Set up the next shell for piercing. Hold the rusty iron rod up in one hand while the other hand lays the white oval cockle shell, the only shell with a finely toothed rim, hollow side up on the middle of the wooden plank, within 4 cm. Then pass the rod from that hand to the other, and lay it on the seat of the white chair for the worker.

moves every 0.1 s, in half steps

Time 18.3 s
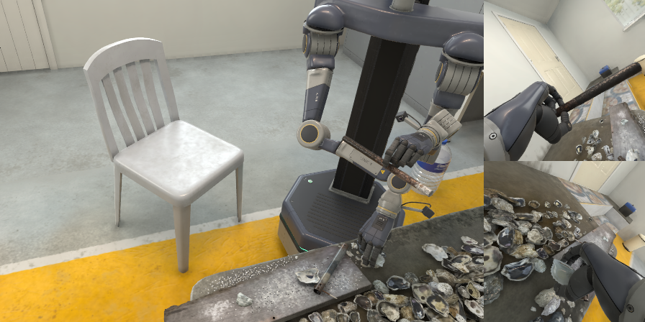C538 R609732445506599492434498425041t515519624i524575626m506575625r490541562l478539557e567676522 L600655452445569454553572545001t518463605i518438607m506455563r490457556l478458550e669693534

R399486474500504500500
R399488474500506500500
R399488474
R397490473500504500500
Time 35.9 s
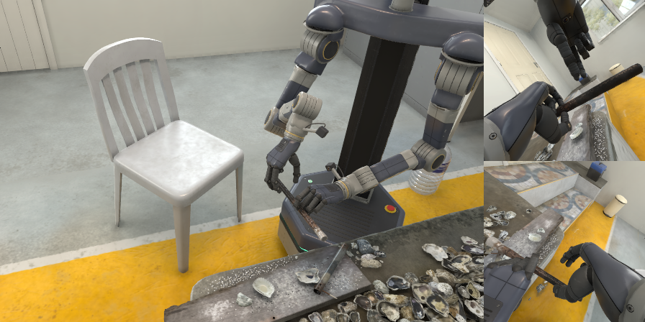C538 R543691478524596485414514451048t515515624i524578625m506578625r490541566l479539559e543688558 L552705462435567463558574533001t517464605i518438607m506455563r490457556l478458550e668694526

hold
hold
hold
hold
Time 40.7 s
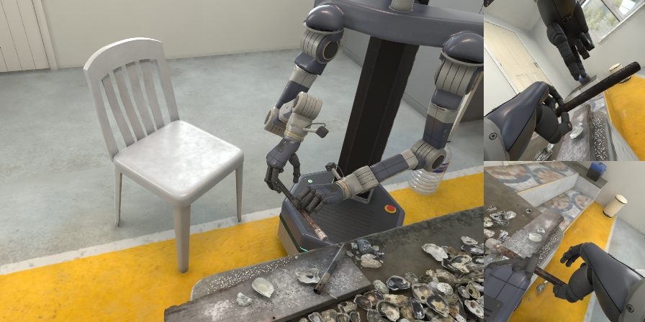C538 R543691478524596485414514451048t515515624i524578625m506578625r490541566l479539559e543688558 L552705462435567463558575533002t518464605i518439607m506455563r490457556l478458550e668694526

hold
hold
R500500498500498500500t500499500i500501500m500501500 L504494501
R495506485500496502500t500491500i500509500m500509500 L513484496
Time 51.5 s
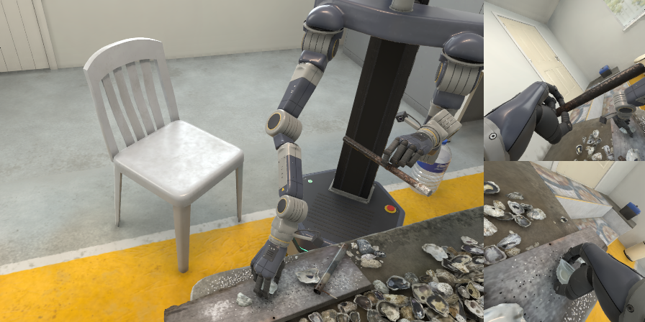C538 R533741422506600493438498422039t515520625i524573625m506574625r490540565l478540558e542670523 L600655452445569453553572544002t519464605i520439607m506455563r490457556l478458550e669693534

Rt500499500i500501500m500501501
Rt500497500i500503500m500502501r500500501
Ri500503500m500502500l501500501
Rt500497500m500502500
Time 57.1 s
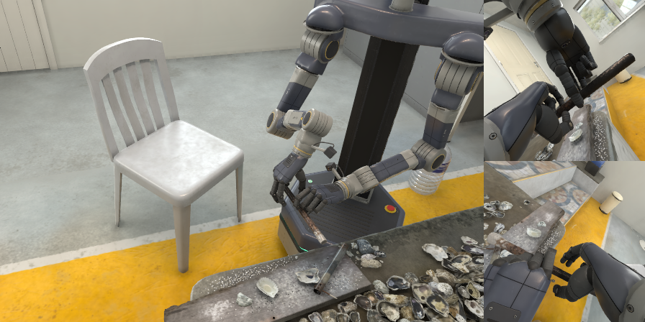C538 R548702474520598491411514457048t515516625i524578626m506579625r490540566l479539560e545688556 L552705461435567463558575533002t521464605i520439607m506455563r490457556l478458550e668694526

R504520501
R502512500500500502500
hold
R504500501
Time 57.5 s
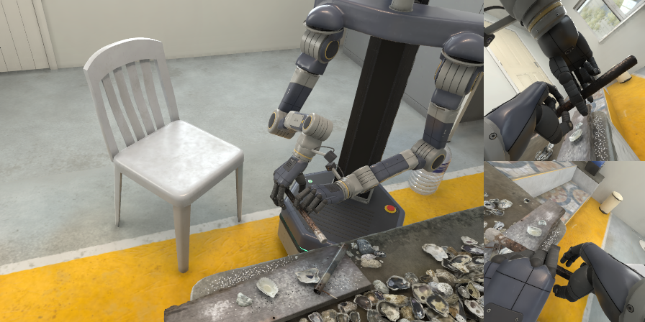C538 R548704474519598491411514457048t515516625i524578626m506579625r490540566l479539560e547689557 L552705461435567463558575533001t520464605i520439607m506455563r490457556l478458550e668694526

Rt500505500i500495500m500496500
Rt500506500m500495500
Ri500495500m500495500
Rt500505500i500494500m500495500
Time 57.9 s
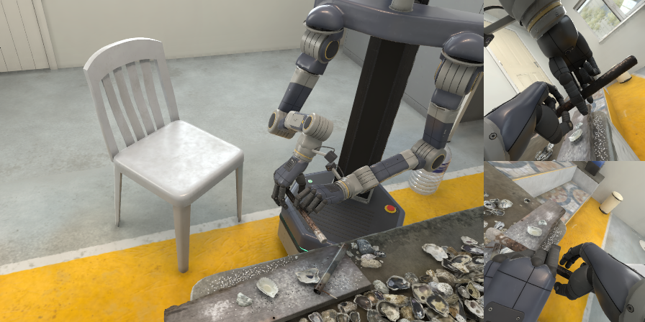C538 R549704474519598491411514457037t515521625i524573626m506573625r490540566l479539560e547689557 L552705461435567463558575533001t520464605i520439607m506455563r490457556l478458550e668694526

Rt500504500i500495500m500495500
Rt500505500i500494500m500495500
Rt500505500i500494500m500495500
Rt500505500i500494500m500495500
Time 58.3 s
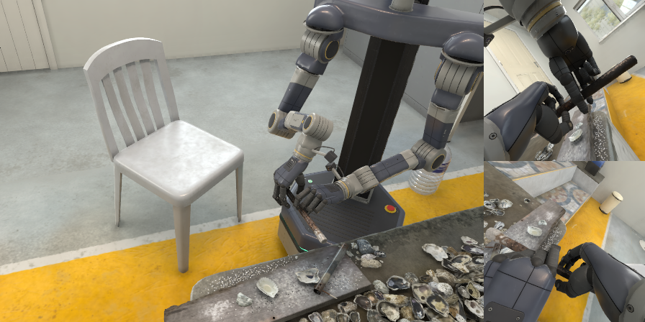C538 R549704474519598491411514457024t515527625i524565626m506567625r490540566l479539560e547689557 L552705461435567463558575533001t520464605i520439607m506455563r490457556l478458550e668694526

Rt500505500i500494500m500495500
Rt500505500i500494500m500495500
Rt500505500i500494500m500495500
Rt500505500i500494500m500495500
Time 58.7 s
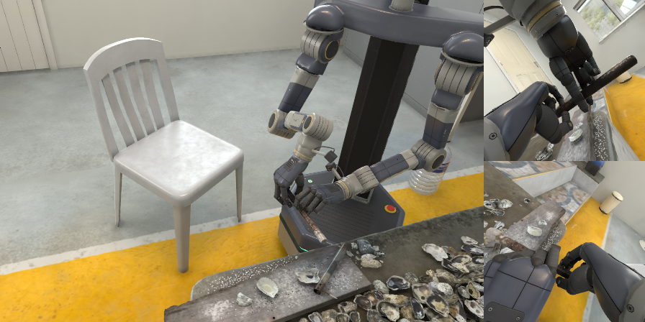C538 R549704474519598491411514457011t515533625i524557626m506560625r490540566l479539560e547689557 L552705461435567463558575533001t520464605i520439607m506455563r490457556l478458550e668694526

Rt500505500i500494500m500495500
Rt500506500i500494500m500495500
Rt500501499i500498499m500495500
Ri499498499m500495500
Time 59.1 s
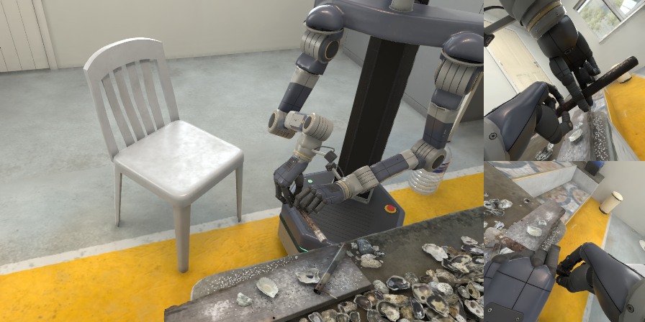C538 R548704474519598491411513457007t515533625i525556627m506554625r490540566l479539560e547689557 L552705461435567463558575533001t520464605i520439607m506455563r490457556l478458550e668694526

Rt500512497i498489497m500497499l500500499
R502500502t503531488i496484494m499491494r500500497l500500498
Rt505545477i494478490m499485490l501500497
Rt506545474i492474487m499486490r500500497
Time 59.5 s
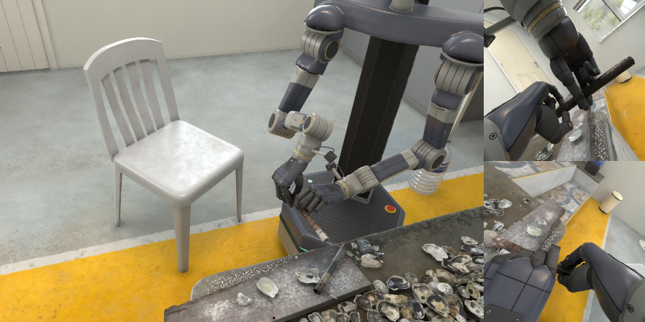C538 R548704474519598491411514457000t514540624i525555627m505546621r490540563l479539557e547689557 L552705461435567463558575533001t521464605i519439607m506455563r490457556l478458550e668694526

Rt507541476i492472486m500489493r500500497l501501497
Ri492472486m500490494r500500497
Rr500500497l500500498
Rr500500497l500500498
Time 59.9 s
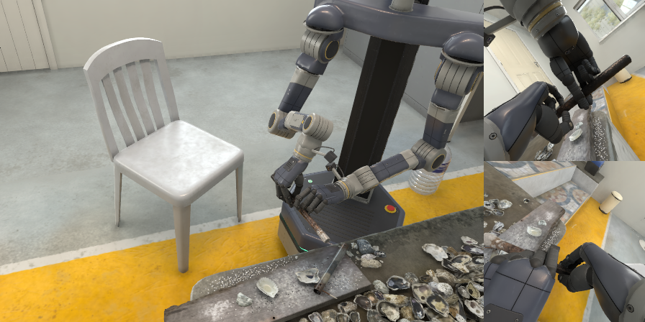C538 R548704474519598490411513457000t515540624i525554627m505546621r490540560l479540554e547689557 L552705461435567463558575533001t521464605i519439607m506455563r490457556l478458550e669694526

hold
Rr500501498l500501498 L500498502t499485491i502515491
Lt499495497i500506497
Lt500501500i501500500
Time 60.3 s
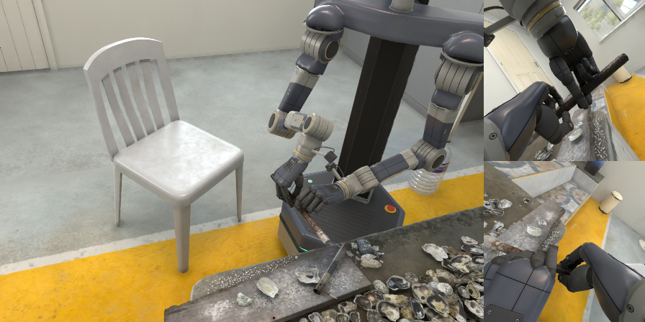C538 R548705474519598491411513457000t515540623i525554627m505546621r490541558l479541552e547689557 L552705461435567463558575533003t521465605i518439607m506455563r490457556l478458550e669694526

Rm500490493r499501498l500501499 L500496500t500501500i501498500
L500496500500502500500t500502500i501496500
Lt499503501i500496500
Rt507539477r500502499 Lt496512499i498489500m500501505r500502504l500502504
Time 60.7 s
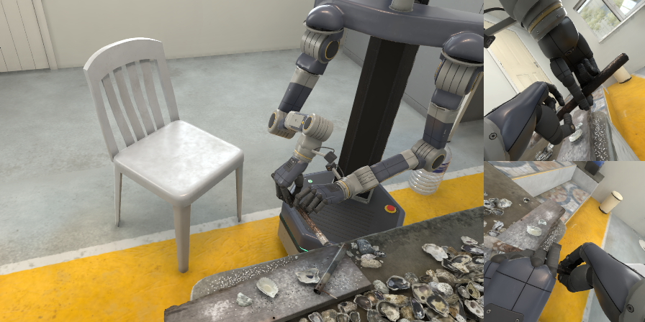C538 R548705474519598491411514457000t515540624i525554627m505545621r490542556l478542551e547689557 L552705461435567463558575533010t522470607i519434607m506455563r490457556l478458551e668694526

Lt494517502i497486502m500502507l501503504
Lt494517501m500501507r500502507l500501504
Lt497509501m500500506r500500504l500500502
Lt499501500i499498500r500500504l500500502
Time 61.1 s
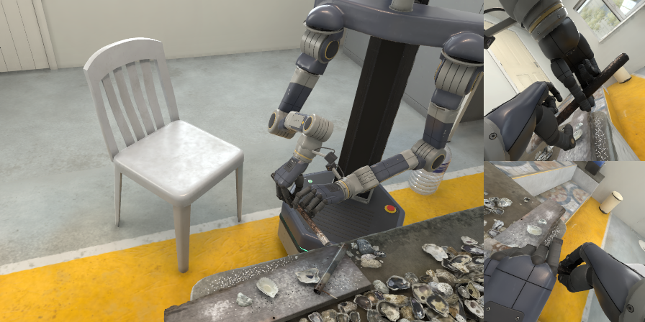C538 R549705474519598492411514457000t514540624i525554627m505545621r490544556l478542551e547689557 L552705461435567463558575533033t515488608i516421609m506457572r490459563l478460555e668694526

hold
Lt500501505i499496506m500500501r500500502l501500502
L509492504t500504507i499495507r500500502
L521482506l500500502
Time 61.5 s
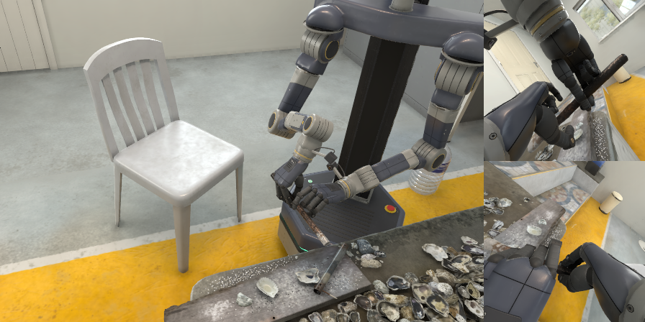C538 R548705474519598492411514457000t514540624i525554627m505545621r490544556l478542551e547689557 L554704462435567463558574533038t515490614i515416615m506457574r490459565l479460558e669694526

L533472506i500499502r500501501
L541464507l500500501
L543462508
L543464508
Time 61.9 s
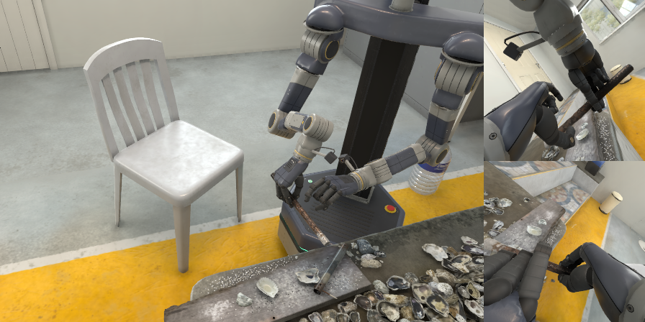C538 R548705474519598491411514457000t514540624i525554627m505545621r490544556l478542551e547689557 L562696463435567463558575533039t515490615i515416616m506457574r490460566l478460559e673693532

L535470508l501501501
L526478505
L514486502
hold
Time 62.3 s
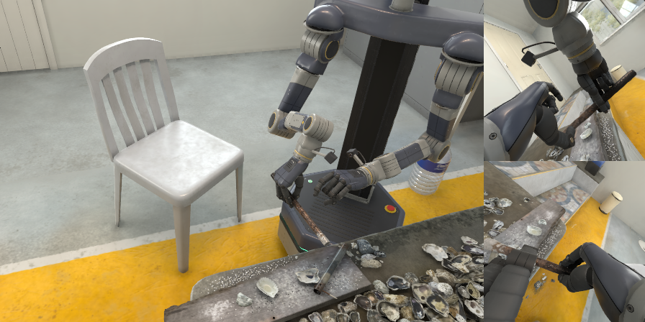C538 R548705474519598491411514457000t514540624i525554627m505545621r490544556l478542551e547689557 L567692464435567463558575533039t515491615i515416616m506457574r490460566l479461560e676692536

Ri491471485
hold
R497496504
R487498516
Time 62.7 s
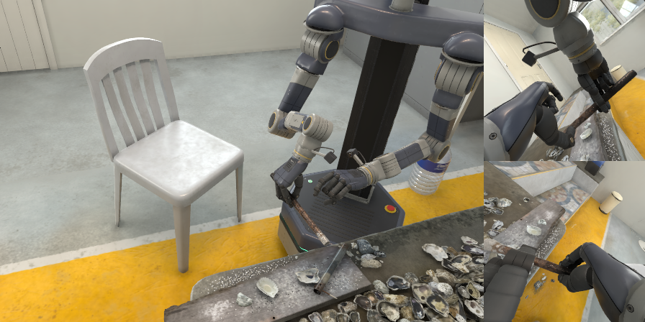C538 R548705474519598491411514457000t514540624i525554627m505545621r490544556l478542551e547689557 L567692464435567464558575533039t515491615i515416616m506457574r490460566l479461560e676692536

R472500532498502500500
R454502551496504499500
R440506564
R432508573496504501500
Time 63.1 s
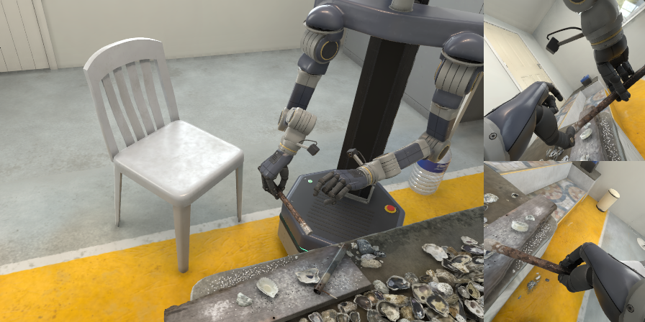C538 R537707486519598490410513458000t514540624i525554627m505545621r490544556l478542551e556693568 L567692464435567464558575533039t515491615i515416616m506457574r490460566l479461560e676692536

R431508577
R431508579498502502500
R431510579497504504500
R431510579
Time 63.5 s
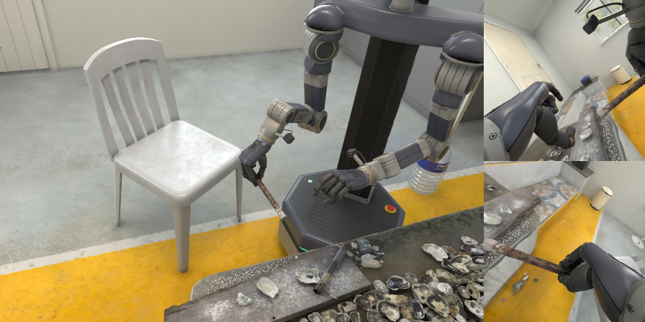C538 R521710504517598488409511461000t514540624i525554627m505545621r490544556l478542551e577694575 L567692464435567464558575533039t515491615i515416616m506457574r490460566l479461560e676692536

R432510581496502501500t509539478
R432510581496502501500
R434510582
R434510582498502502500
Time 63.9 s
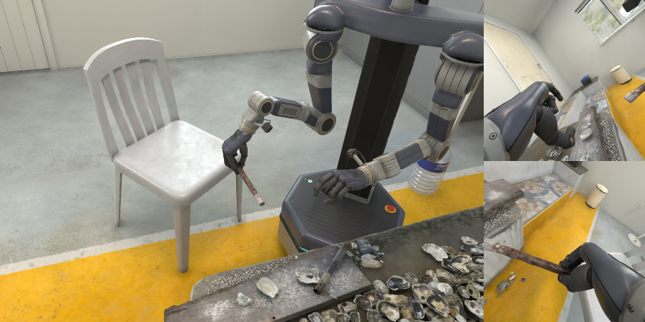C538 R506713522516598487408510462000t515540624i525554627m505545621r490544556l478542551e583693573 L567692464435567464558575533039t515491615i515416616m506457574r490460566l479461560e676692536

R434510582
R434508582498502502500
R436508584496502501500
R436510584
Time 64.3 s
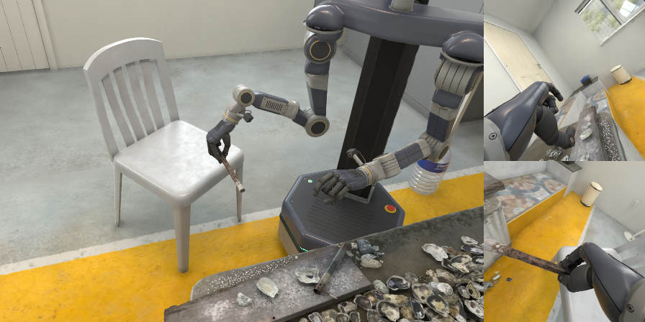C538 R491716540514598485408508463000t515540624i525554627m505545621r490544556l478542551e578694571 L567692464435567464558575533039t515491615i515416616m506457574r490460566l479461560e676692536

R436510584498502502500
R436510584
R438510584498500502500
R438508584e440496526
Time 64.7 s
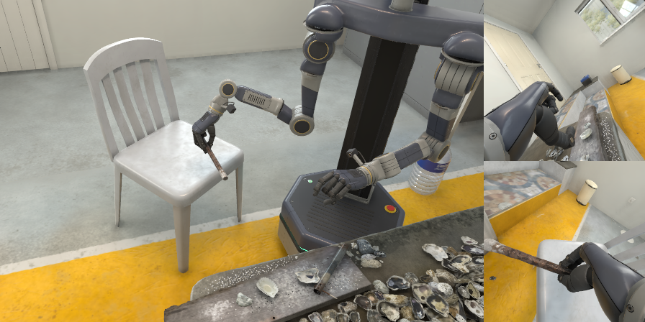C538 R476720559513598485407507463000t514540624i525554627m505545621r490544556l478542551e566694572 L567692464435567464558574533039t515491615i515416616m506457574r490460566l479461560e676692536

R438508584498500502500
R440510587498502502500
R440510585
R440510583498500502500
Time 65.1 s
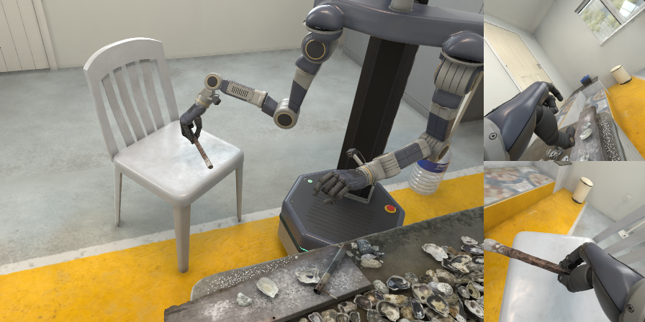C538 R462723578513598484407506463000t515540624i525554627m505545621r490544555l478542551e553691579 L567692464435567464558574533039t515491615i515416616m506457574r490460566l479461560e676692536

R445512579497500504500i491470484m500490492
R455518567501500504500
R467526549507500505500
R481538527513500506500
